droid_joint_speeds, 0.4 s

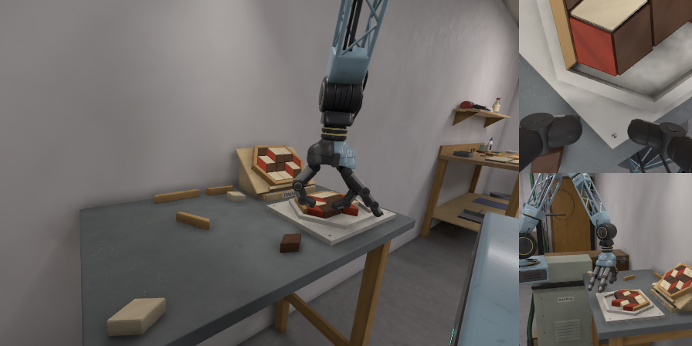R joints -3 23 -32 134 25 28 91, 468 -195 70, 1 -1 -100, -77 -64 0, 40, tips 0 -33 158, 30 124 157, 0 30 160, -30 124 157. Torso joints 506. Base. Camera 183 343 295, 68 -69 -24, -70 -71 7

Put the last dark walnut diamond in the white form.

[-0.57, -0.05, -0.07, 0.17, 0.08, -0.10, 0.72, 0.73, 0.000, 0.000, 0.000, 0.000, 0.000, 0.000, 0.000, 0.000, 0.000, 0.000, 0.000, 0.000, 0.000, 0.000, 0.000, 0.000]
